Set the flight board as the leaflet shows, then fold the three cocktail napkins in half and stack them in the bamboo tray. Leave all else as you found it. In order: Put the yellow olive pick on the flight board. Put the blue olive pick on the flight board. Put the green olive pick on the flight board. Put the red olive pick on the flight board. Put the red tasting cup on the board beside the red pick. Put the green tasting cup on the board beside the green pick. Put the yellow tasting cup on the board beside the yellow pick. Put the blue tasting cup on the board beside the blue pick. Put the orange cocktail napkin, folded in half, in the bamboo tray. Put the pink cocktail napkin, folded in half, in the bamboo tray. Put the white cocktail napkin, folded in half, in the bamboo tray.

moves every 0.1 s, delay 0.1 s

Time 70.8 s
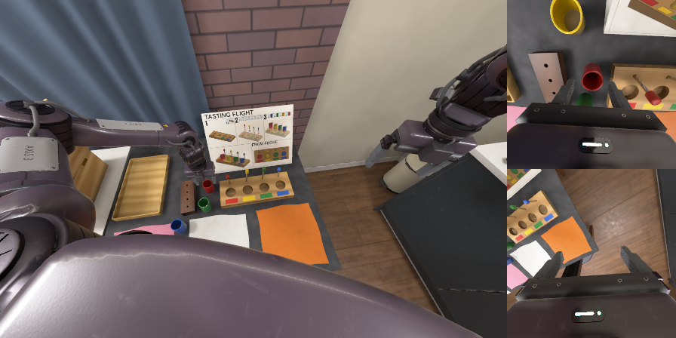C557 R587589307500600500597500475110e611502237 L446671342500600499599500511064e398556307

L500518499
L500511499
L500505499
hold
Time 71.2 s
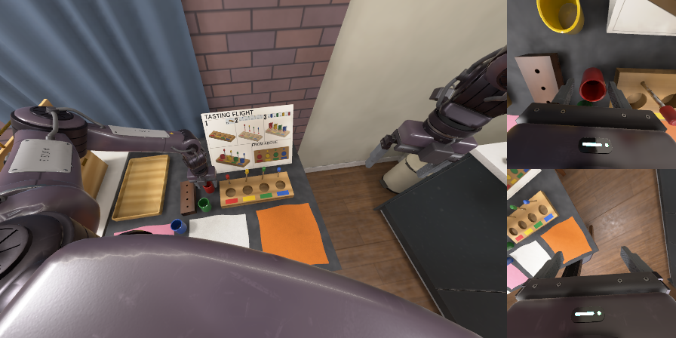C557 R587589307500600500597500475110e611502237 L445679342500600500599500511064e400560308

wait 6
L500499499500500500495
hold
hold
L501499499500500500495
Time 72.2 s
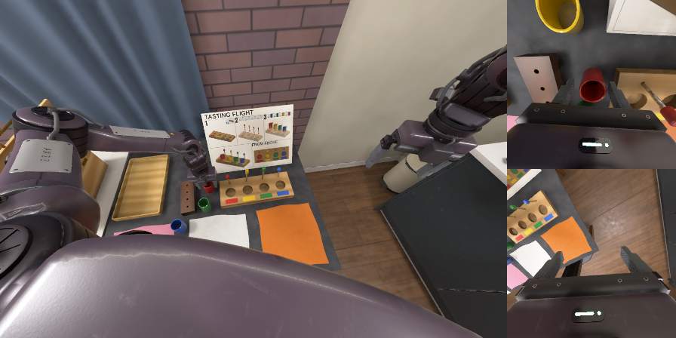C557 R587589307500600500597500475110e611502237 L445679342500600500599500511062e400560308

L501499499500500500495
L500499499500500500495
L500499499501500500495
L500499499501500500495
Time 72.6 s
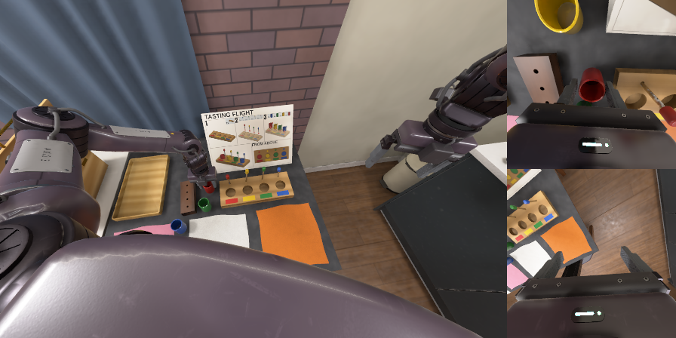C557 R587589307500600500597500475110e611502237 L446679342500600499599500511052e401560309

L500499499500500500495
L499499499500500500495
L500500499500500500495
L500500499
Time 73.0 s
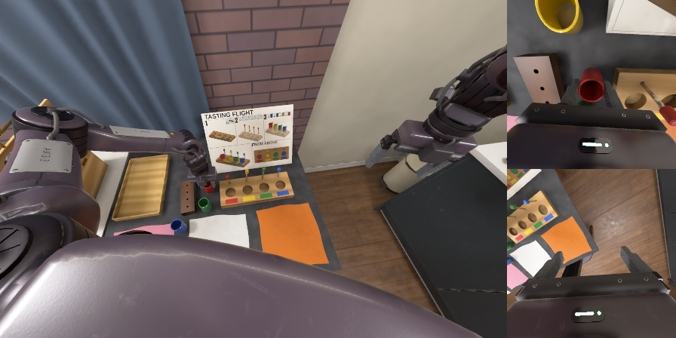C557 R587589307500600500597500475110e611502237 L446679343500600500599500511044e400560308

hold
hold
L500494499
L500488499
L501480499
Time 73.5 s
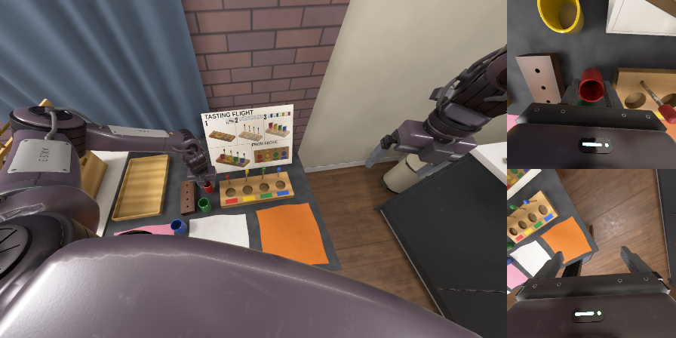C557 R587589307500600500597500475110e611502237 L446677342500600500599500511044e400560308

L502474497
L506473493
L510476489
L518482484e504493504
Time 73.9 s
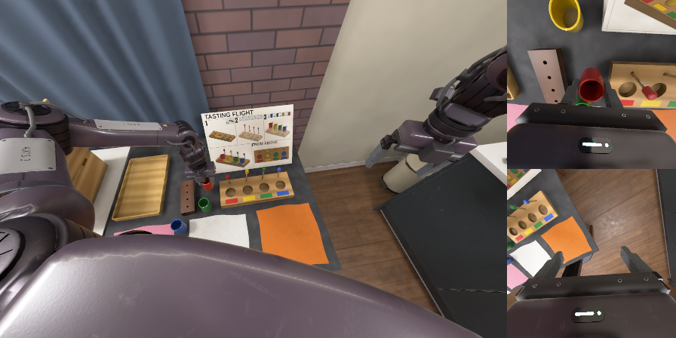C557 R587589307500600500597500475110e611502237 L448667341500600500599500511044e397556306

L524489481
L527493485
L530497490
L533501496
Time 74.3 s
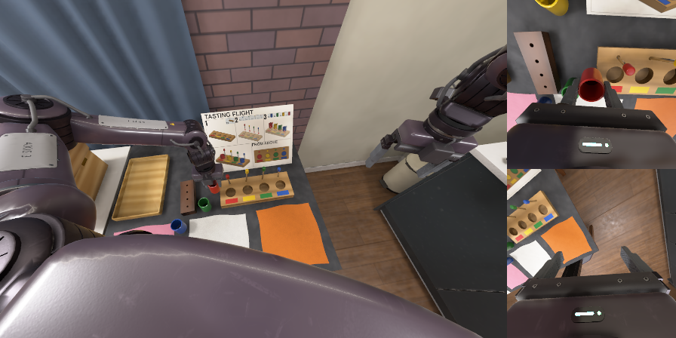C557 R587589307500600500597500475110e611502237 L458662334500600500599500511044e399554308

L534503501
L527506503
L517510501
L508512500
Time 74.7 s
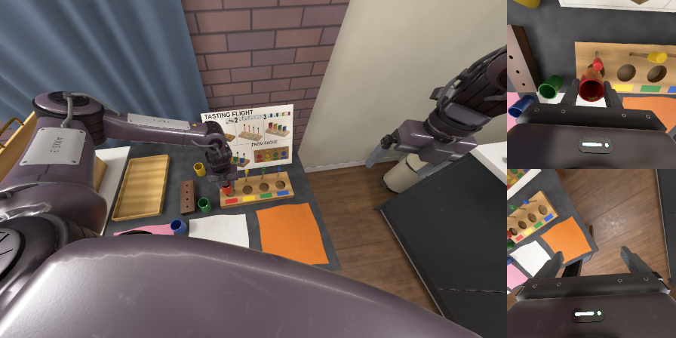C557 R587589307500600500597500475110e610502237 L471665334500600500599501511044e409557315

L502511500
L499507500
hold
hold
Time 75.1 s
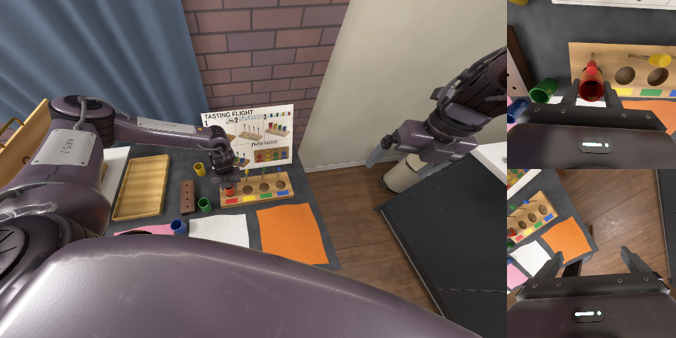C557 R587589307500600500597500475110e611502237 L472669335500600500599500511044e413559316

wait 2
L500500499
L500502499
L499503499
L499502499
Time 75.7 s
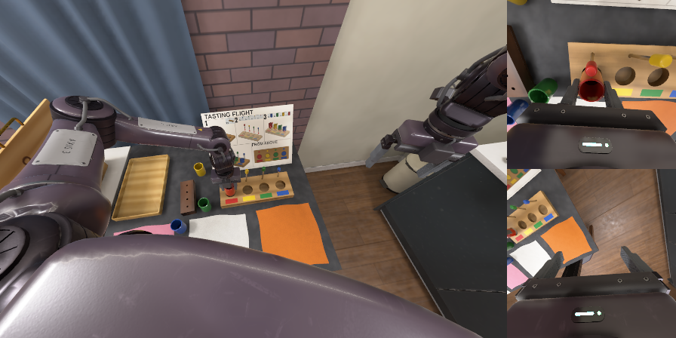C557 R587589307500600500597500475110e611502237 L472670335500600500599500511044e413560316

L500503499
L500503499
L500503499e504499502
L500503499
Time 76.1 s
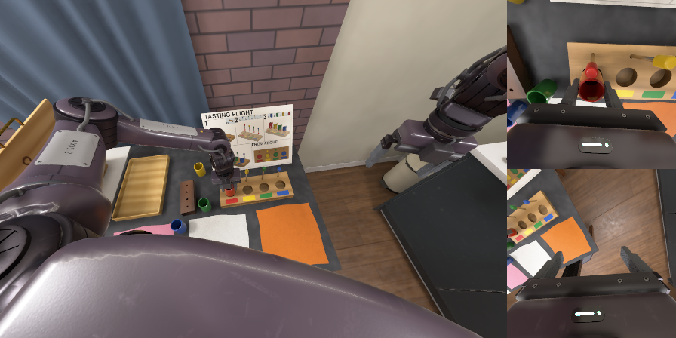C557 R587589307500600500597500475110e611502237 L472671335500600500599500511044e413561316

L500503500
L499504499
L499503499
L499503499
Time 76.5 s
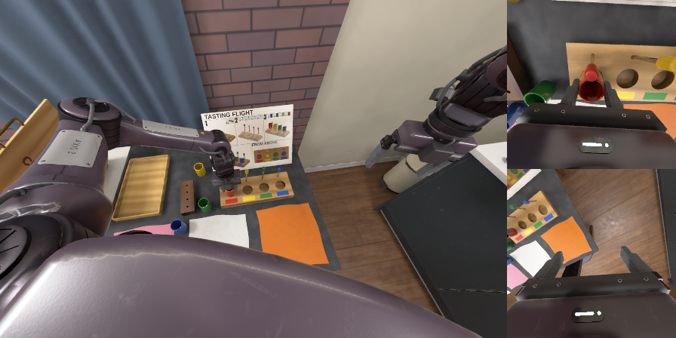C557 R587589307500600500597500475110e611502237 L472673335500600500599500511044e414561317

L500503499
L500503499
L500503499
L500504499
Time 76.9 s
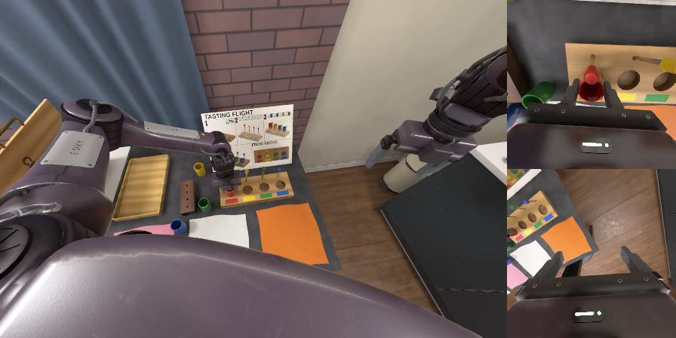C557 R587589307500600500597500475110e611502237 L472675335500600500599500511044e415562317

L499504499
L499503499
L500503499
L500503499
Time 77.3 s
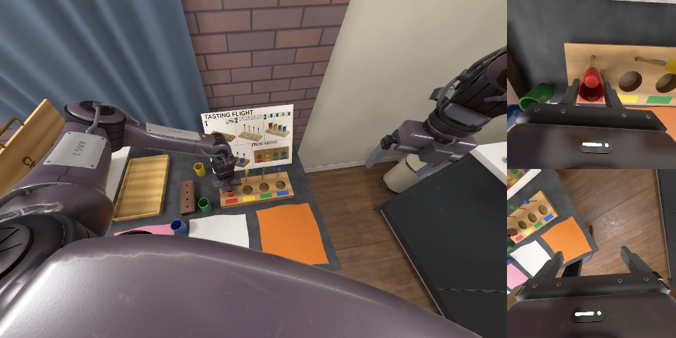C557 R587589307500600500597500475110e611502237 L472677335500600500599500511044e415563317

L500499499
hold
hold
hold
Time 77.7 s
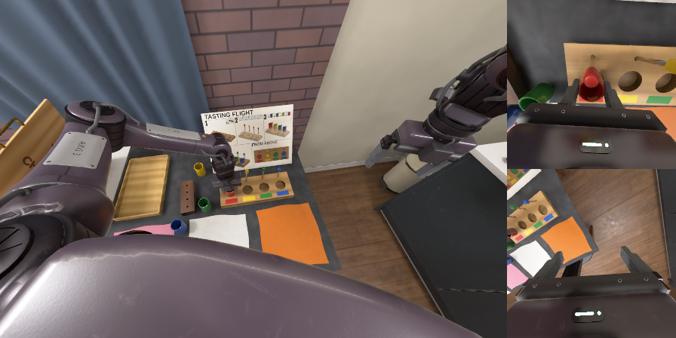C557 R587589307500600500597500475110e611502237 L472677335500600500599500511044e415563317

hold
hold
L499499499500500500518
hold
hold
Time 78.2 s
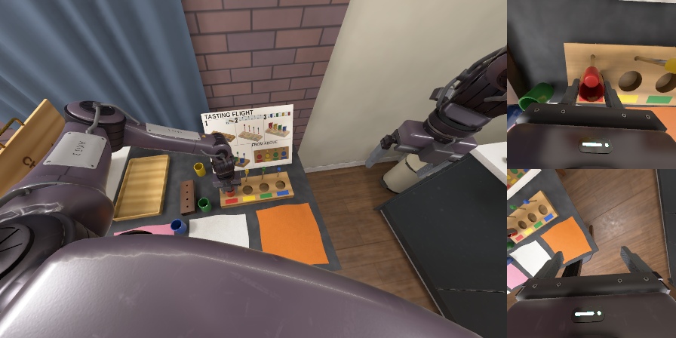C557 R587589307500600500597500475110e611502237 L472677335500600500599500511044e415563317

hold
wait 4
L500500499
hold
L500496499
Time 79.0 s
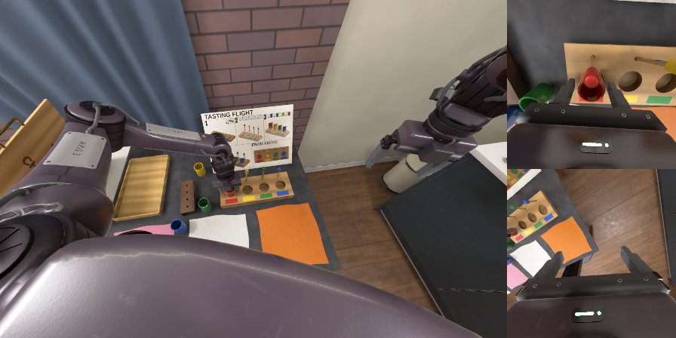C557 R587589307500600500597500475110e611502237 L472677335500600500599500511062e415563317

L500487499
L499479499
L499477499
L500480499
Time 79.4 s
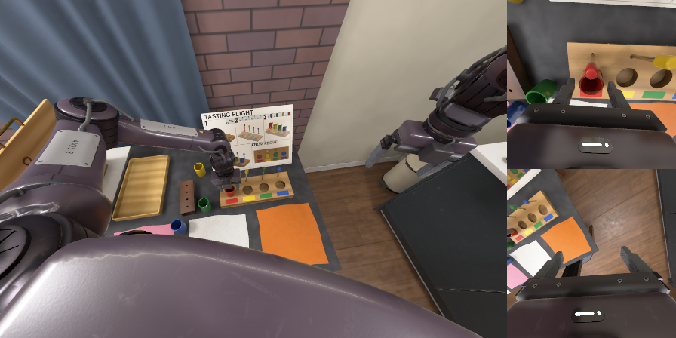C557 R587589307500600500597500475110e611502237 L472670335500600500599500511062e413561316

L500489499
hold
hold
hold
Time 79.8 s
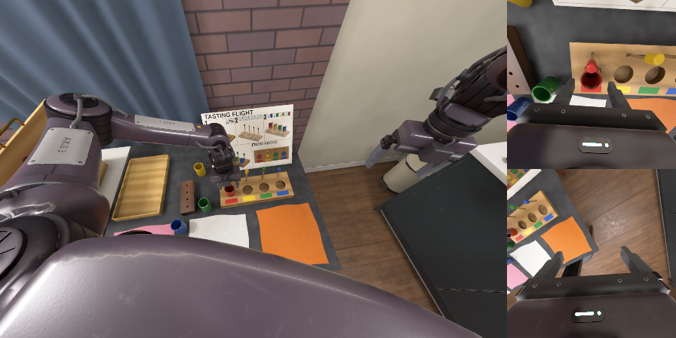C557 R587589307500600500597500475110e611502237 L472666335500600500599500511062e412558316

hold
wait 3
L494497496
L488494493
L481492489
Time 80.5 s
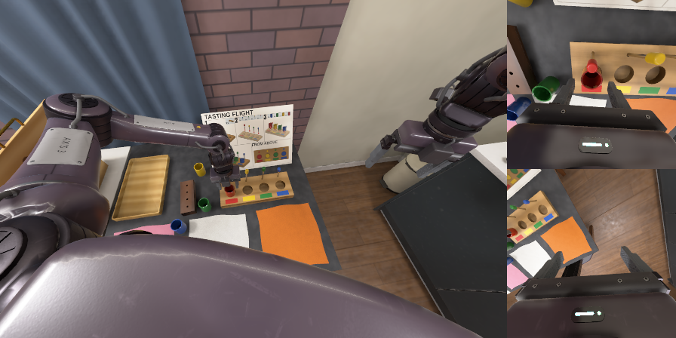C557 R587589307500600500597500475110e610502237 L471666335500600500599500511062e411558316

L474491485
L470493482
L468497480
L467500478
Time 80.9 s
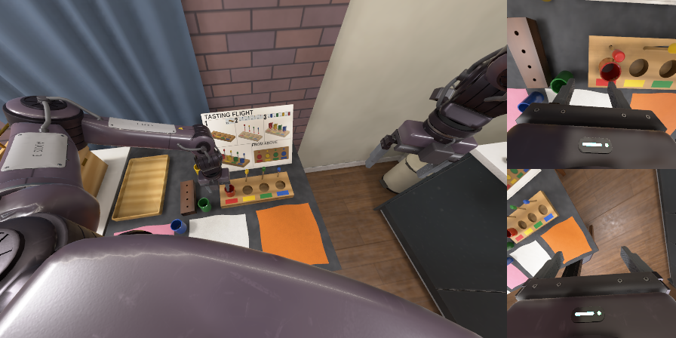C557 R587589307500600500597500475110e611502237 L461663329500600500599500511062e400556309

L468503479
L473512483
L480520488e490503490
L489526494e501506501
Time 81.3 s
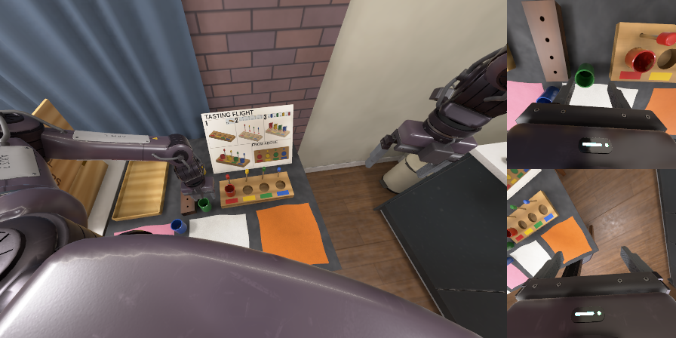C557 R587589307500600500597500475110e611502237 L448665321500600500599500511062e389555299

L497528499501499500500e507509507
L500523499e509509508
L500516498500500500500
L501507499
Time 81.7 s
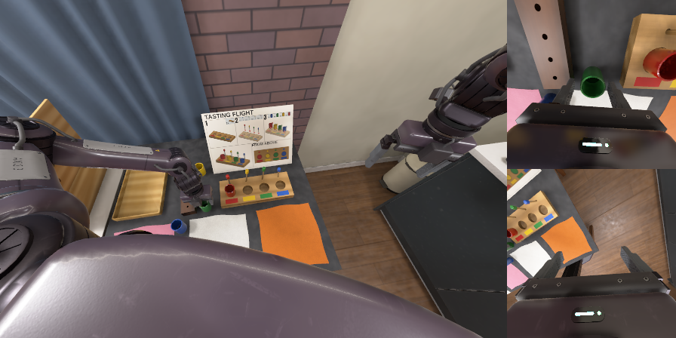C557 R587589307500600500597500475110e611502237 L445677319500600500599500512062e391559300

L500501499
hold
hold
hold
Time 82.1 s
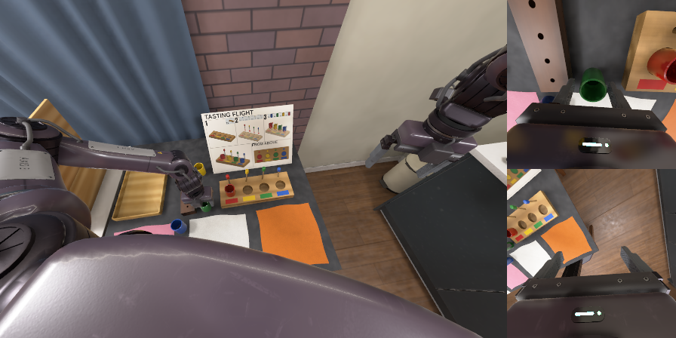C557 R587589307500600500597500475110e611502237 L445679319500600500599500511062e391560301

hold
L501499500
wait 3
L500499499500500500495
hold
hold
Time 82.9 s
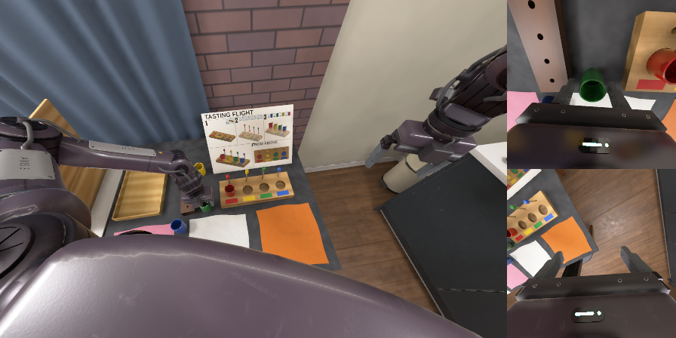C557 R587589307500600500597500475110e611502237 L445679320500600500599500511062e392560301

hold
hold
L500500499500500500495
hold
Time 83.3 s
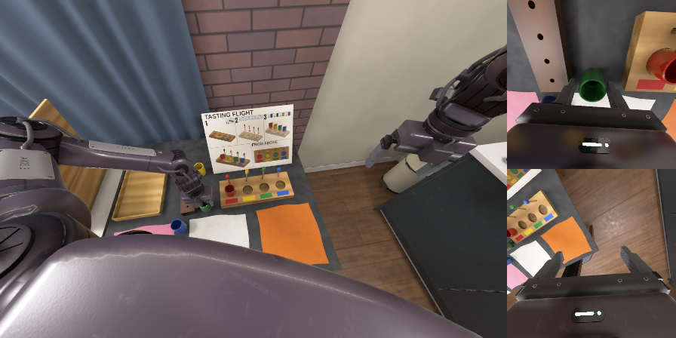C557 R587589307500600500597500475110e611502237 L445679320500600500599500511052e391559301

L500499499500500500495
hold
L500499499500500500495
hold
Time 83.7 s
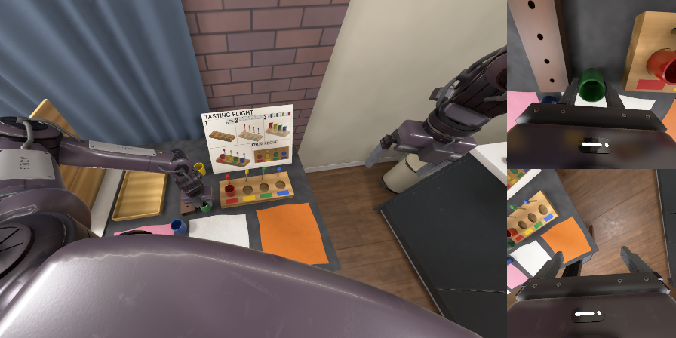C557 R587589307500600500597500475110e611502237 L445679320500600500599500511045e392559301

L500500499501500500495
hold
hold
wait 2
L500494499
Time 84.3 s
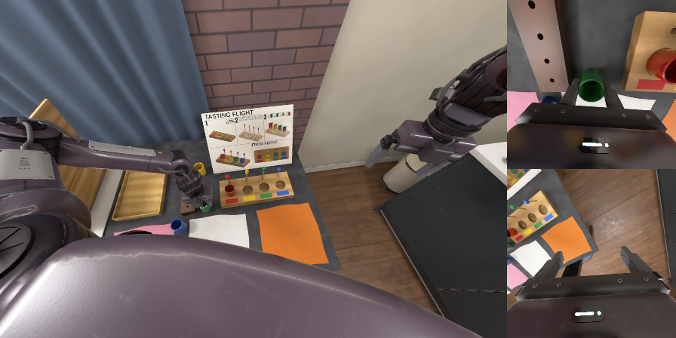C557 R587589307500600500597500475110e611502237 L445679320500600501599500511045e391560301

L500488499
L501481499
L504475499
L511473499
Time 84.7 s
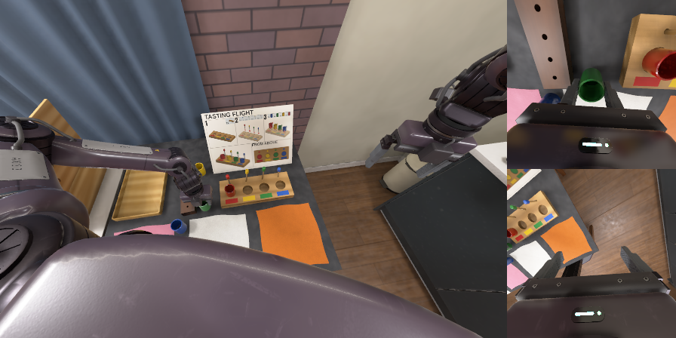C557 R587589307500600500597500475110e611502237 L445674319500600501599500511045e390558299

L519475499
L525481500
L527488500
L529492501e523498522
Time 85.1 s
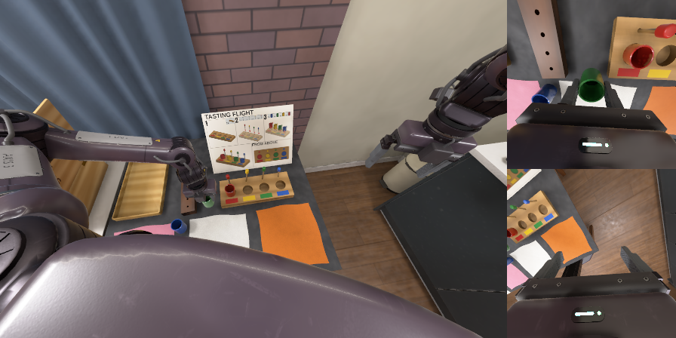C557 R587589307500600500597500475110e611502237 L453664320500600501599500511045e392555302

L531493501
L533494501
L533495501
L533497502
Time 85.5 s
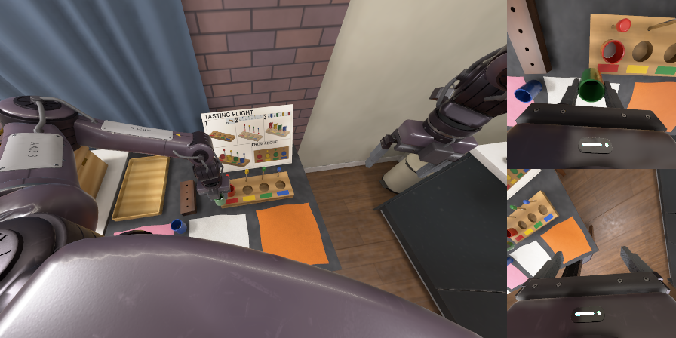C557 R587589307500600500597500475110e611502237 L466661320500600501599500511045e402555310

L532498503
L531499505
L531499507
L530500509
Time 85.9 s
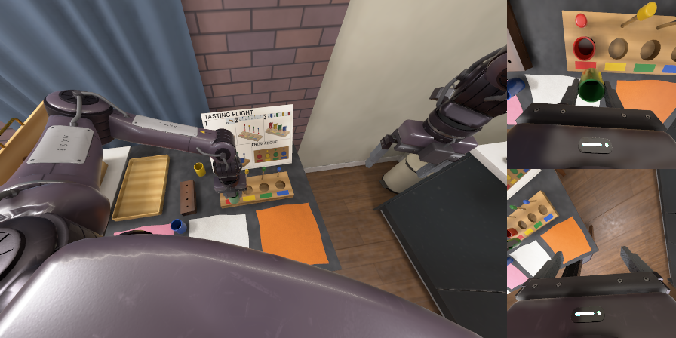C557 R587589307500600500597500475110e610502237 L480660322500600501599500511045e415557318

L530500511
L529500512e530499509
L527500514
L526500516
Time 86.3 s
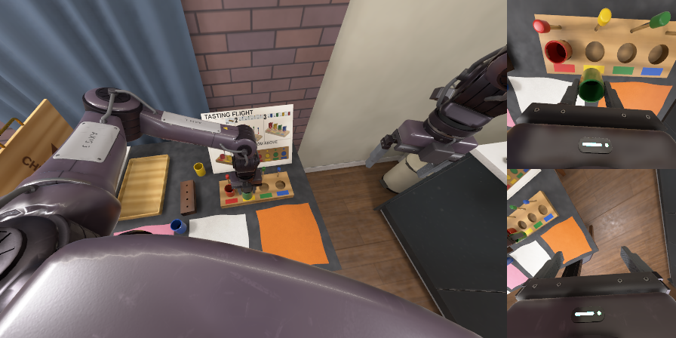C557 R587589307500600500597500475110e610502237 L494660327500600500599500511045e428558322

L526501517
L525503521
L522506522
L516510518
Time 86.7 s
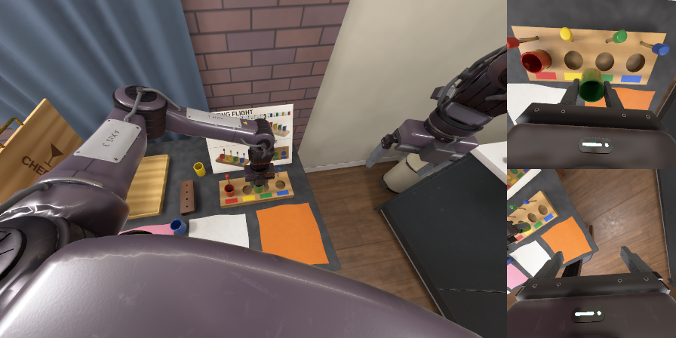C557 R587589307500600500597500475110e610502237 L506661335500600500599500511045e441559324

L510512512
L505513506
L501512501
L499507499
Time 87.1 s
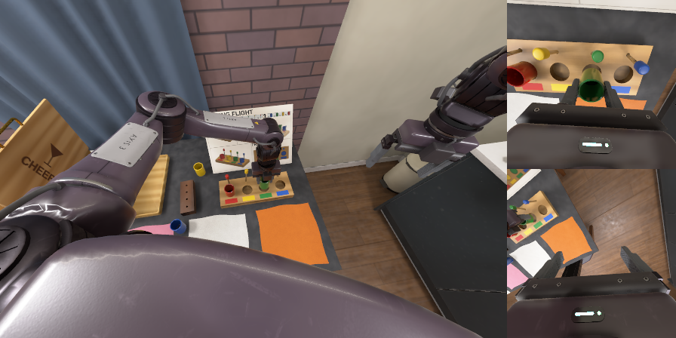C557 R587589307500600500597500475110e610502236 L511667341500600500599500511045e448562323

hold
hold
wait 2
L498499499
L497499499
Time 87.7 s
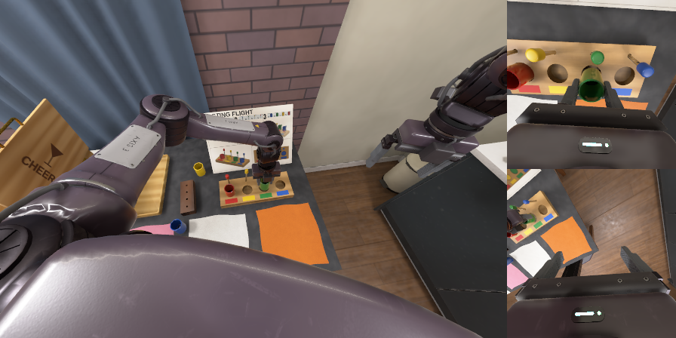C557 R587589307500600500597500475110e610502237 L512669341500600501599500511045e449564323

hold
hold
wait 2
L499501499
L499502499
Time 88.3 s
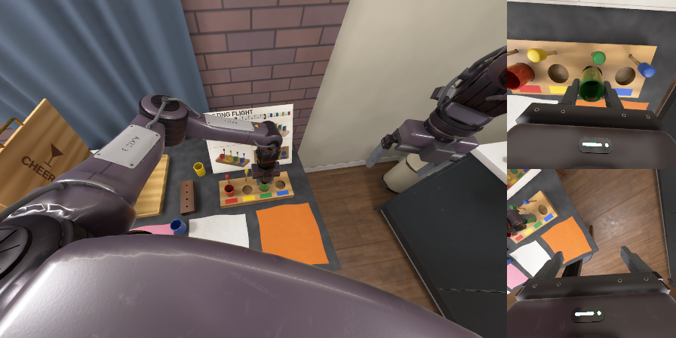C557 R587589307500600500597500475110e610502237 L511669341500600501599500511045e449564323

L499502499
L499502500
L499503499
L499504499
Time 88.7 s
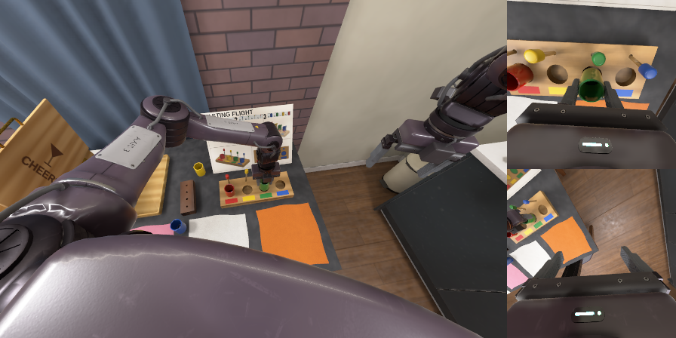C557 R587589307500600500597500475110e610502237 L511670342500600501599500511045e449564323

L498504499
L498503499
L499503499
L499504499
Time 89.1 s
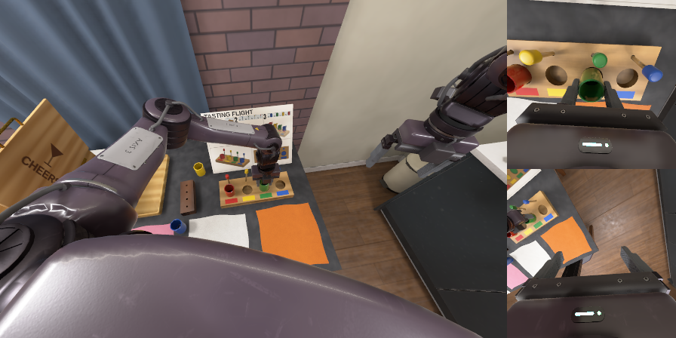C557 R587589307500600500597500475110e610502237 L511672341500600501599500511045e449565322

L499504499
L499503500
L499503499
L499504499
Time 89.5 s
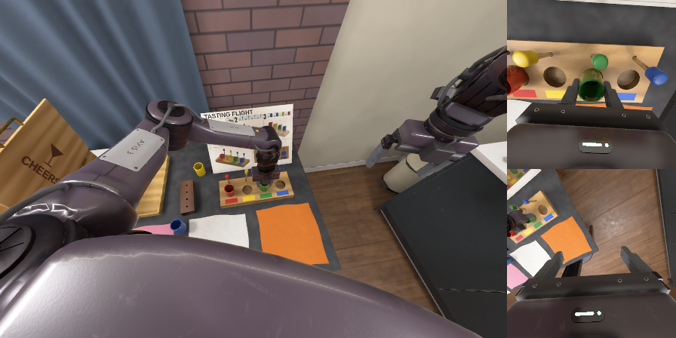C557 R587589307500600500597500475110e610502237 L511674342500600501599500511045e450567322

L499504499
L499503499
L499503499
L499503499
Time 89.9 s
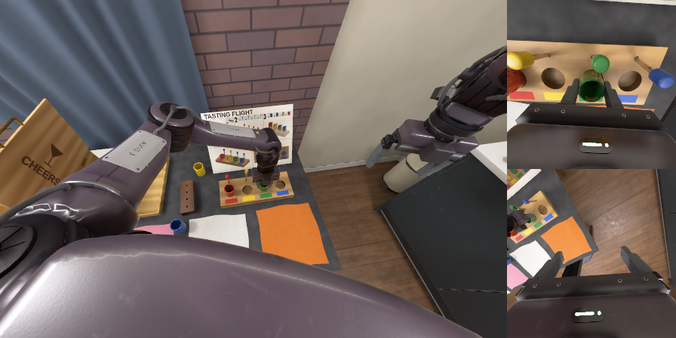C557 R587589307500600500597500475110e610502237 L511676341500600501599500511045e451568322

L499499499
hold
hold
hold
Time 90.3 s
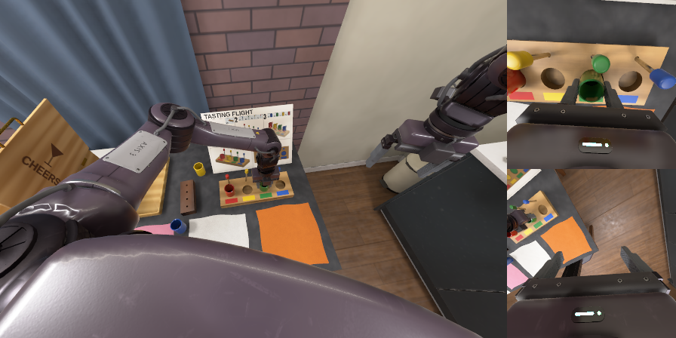C557 R587589307500600500597500475110e610502237 L511676342500600501599500511045e451568322

hold
hold
L498499499500500500517
hold
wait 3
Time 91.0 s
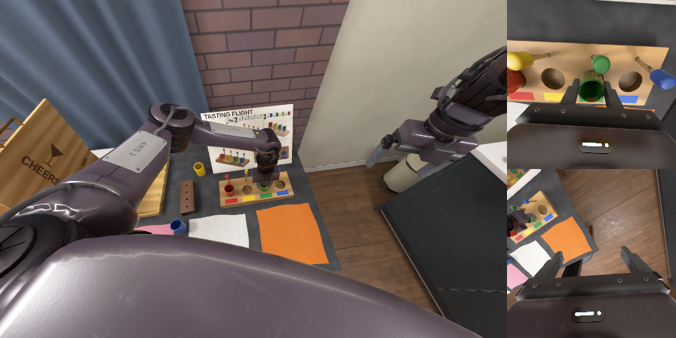C557 R587589307500600500597500475110e610502237 L511676341500600501599500511045e451568322

hold
hold
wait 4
L499493499
L499483499
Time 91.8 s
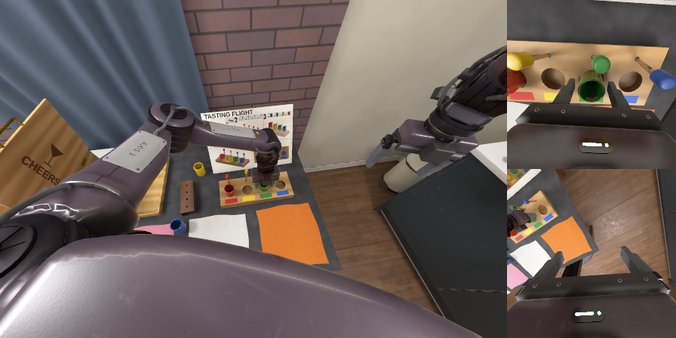C557 R587589307500600500597500475110e610502237 L511676341500600501599500511062e451568322

L499477500499500499500
L499477499
L498483499
L498492499
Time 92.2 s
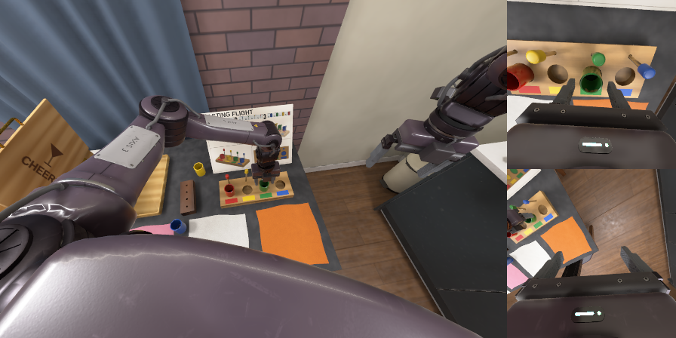C557 R587589307500600500597500475110e610502237 L511668342501600500599499511062e448564323

hold
hold
L499499499
L494496497
L488493495
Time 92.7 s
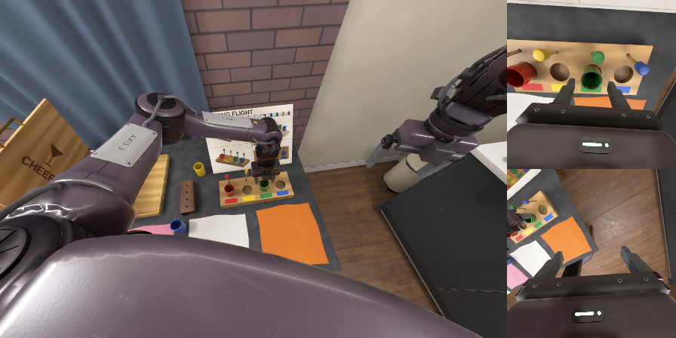C557 R587589307500600500597500475110e610502237 L511666342501600500599499511062e447563323

L480489493500501500500
L473486492
L469485492500500501500
L467486493
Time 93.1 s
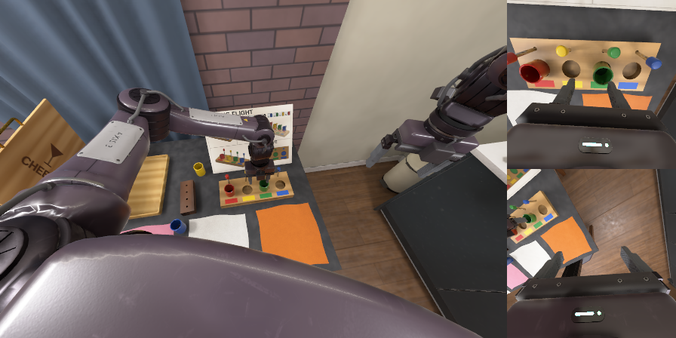C557 R587589307500600500597500475110e610502237 L503661339500600500599500510062e438560323

L465489494500500500500
L465492496
L464493498e471491492
L462494500
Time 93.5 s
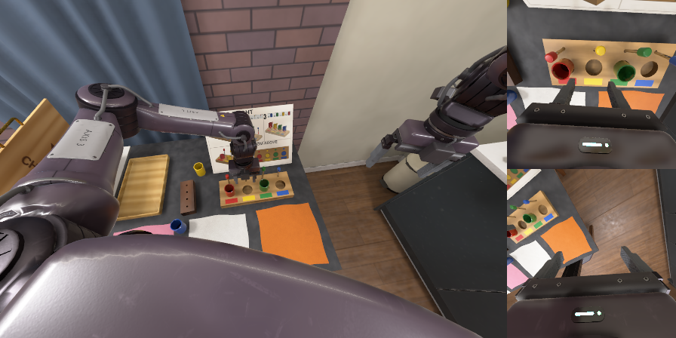C557 R587589307500600500597500475110e610502237 L489657337500600500599500511062e423556321

L462495502
L462495503
L462496505
L463497506
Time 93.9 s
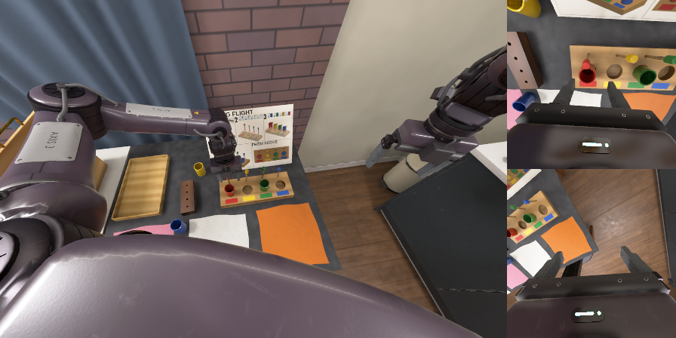C557 R587589307500600500597500475110e610502237 L472654338500600500599500510062e410553315

L465498507
L467499509
L467500514e488496491
L467501518e492496494
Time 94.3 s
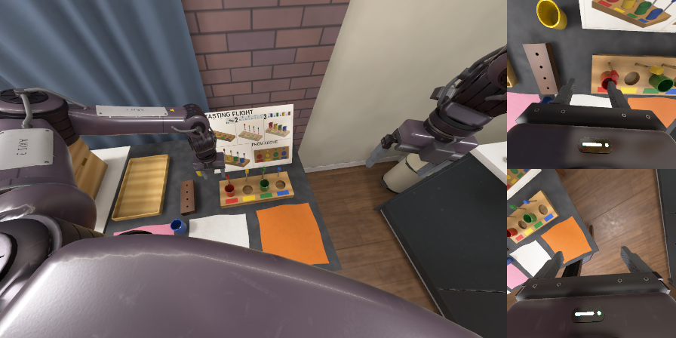C557 R587589307500600500597500475110e611502237 L457654342500600500599500510062e399552309

L467503522
L469504523
L472505524
L476506524
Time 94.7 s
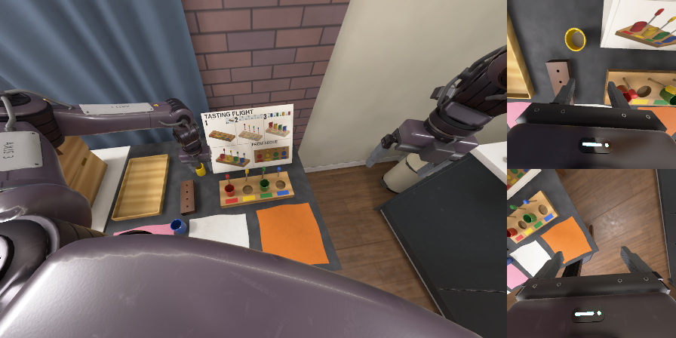C557 R587589307500600500597500475110e611502237 L442655352500600500599500510062e396551306

L481510523
L485516521
L490524518
L493531514
